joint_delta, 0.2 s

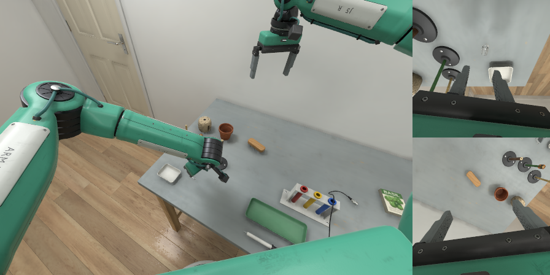R joints 117 47 -104 85 -72 97 -143, 639 -322 1212, 0 0 -100, 0 100 0, 110. L joints 93 2 -117 102 -112 81 -42, 513 -34 895, 36 22 -90, -53 85 0, 42. Torso joints 683. Camera 135 -16 1474, 68 -12 -73, -17 -98 0

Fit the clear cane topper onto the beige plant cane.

R500500500501500501501500 L475474472476471517548500
